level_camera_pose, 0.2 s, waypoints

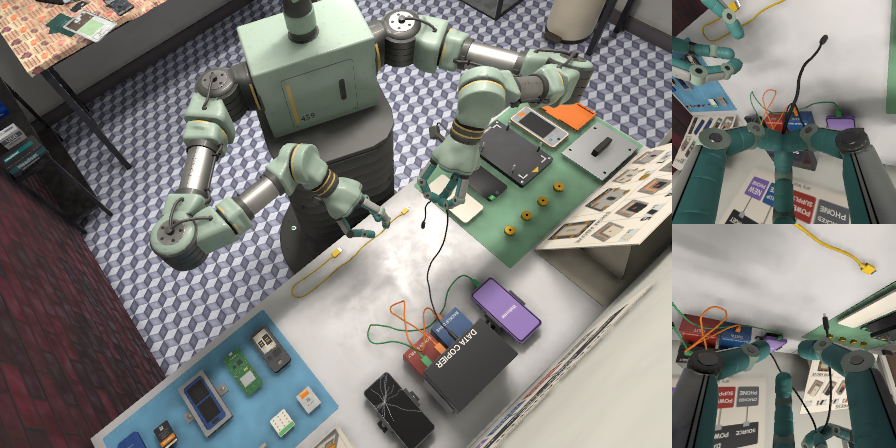R -20 921 497, 63 74 -24, 67 -36 65, 32, tips 0 -24 147, 21 12 146, -21 12 146. L 113 836 495, -29 86 -41, 55 50 66, 0, tips 0 6 133, 7 -5 134, -7 -4 134. Base. Camera 1873, -11 87 48, 99 12 0
R495730374563574476567464565032t500500500i500500500m500500500 L528709374471586459555550566000t500500500i500500500m500500500 B500500500

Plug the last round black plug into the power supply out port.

R496731376563575480572453551032i500501500 L528709374471587459555550566002t500488490i484510485m516510485
